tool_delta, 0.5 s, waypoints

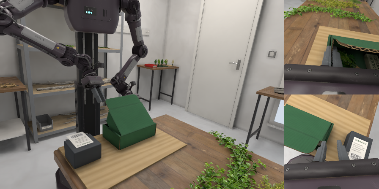R -179 288 822, 50 80 -35, -38 -16 -91, 25. L 20 388 984, 63 41 -66, -71 -5 -70, 2. Base. Camera 517, 2 29 96, 100 -7 0

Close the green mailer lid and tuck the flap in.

R543480492513473473538 L500500500500500500502 B500500500
